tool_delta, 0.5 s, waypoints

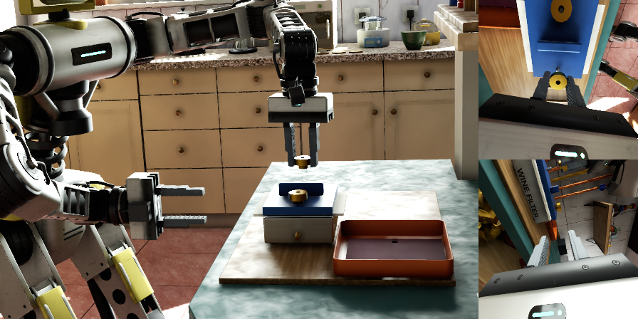R -95 385 1333, 98 0 -18, 1 -100 1, 40. L 98 337 1433, 0 100 0, -94 0 35, 31. Base. Camera 469, -1 22 97, 100 6 0

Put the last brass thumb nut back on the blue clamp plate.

R500500500 L502500530500500500490 B500500500
